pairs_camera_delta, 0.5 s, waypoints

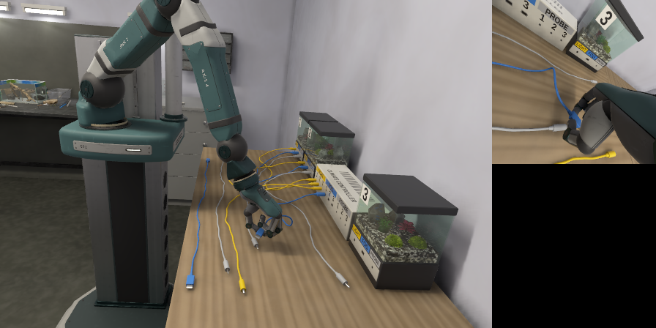R 37 182 821, -19 92 35, 90 30 -30, 2, tips 17 34 106, 19 57 110, 7 45 63. Base. Camera 491, 8 -93 -35

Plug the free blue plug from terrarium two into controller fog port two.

position x=-27 y=+21 z=-69 rotation rx=-3.8 ry=-35.4 rz=+8.5 grip=-2 thumb thumb_x=+2 thumb_y=+20 thumb_z=-12 index index_x=+6 index_y=-26 index_z=-22 middle middle_x=+0 middle_y=+0 middle_z=+0 | base forward=+0 left=+0 turn_left=+0.0
